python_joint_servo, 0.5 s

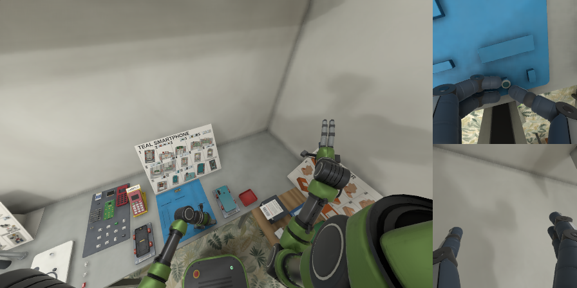R joints 41 0 138 1 -75 -19, 500 -539 1274, 87 -46 20, -3 34 94, 126, tips 0 -75 146, 12 74 147, -12 74 147. L joints -23 -12 93 45 -69 98, 344 20 761, 0 -8 -100, -4 -100 8, 9, tips 0 13 129, 12 -13 131, -12 -13 130. Torso joints 701. Base. Camera 111 -12 1707, 67 -9 -73, -13 -99 0
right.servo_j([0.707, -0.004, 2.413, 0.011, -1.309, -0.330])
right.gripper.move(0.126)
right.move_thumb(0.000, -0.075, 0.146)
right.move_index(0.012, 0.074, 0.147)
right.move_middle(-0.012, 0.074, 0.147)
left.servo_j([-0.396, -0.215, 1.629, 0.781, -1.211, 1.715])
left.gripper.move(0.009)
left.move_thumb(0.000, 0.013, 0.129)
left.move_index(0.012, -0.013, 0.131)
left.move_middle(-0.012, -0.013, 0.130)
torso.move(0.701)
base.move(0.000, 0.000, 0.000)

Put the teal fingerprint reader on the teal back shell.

right.servo_j([0.706, -0.004, 2.412, 0.010, -1.308, -0.329])
left.servo_j([-0.396, -0.214, 1.628, 0.781, -1.212, 1.714])
left.gripper.move(0.000)
left.move_thumb(0.000, 0.010, 0.129)
left.move_index(0.012, -0.008, 0.131)
left.move_middle(-0.012, -0.006, 0.130)
